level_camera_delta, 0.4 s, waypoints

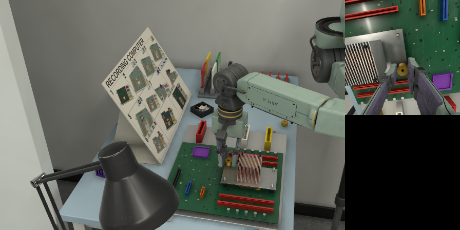R 116 747 928, -1 100 -1, -92 0 40, 20. Base. Camera 809, -3 54 84, 100 5 0

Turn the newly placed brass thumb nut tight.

R498501499500605499493 B500500500
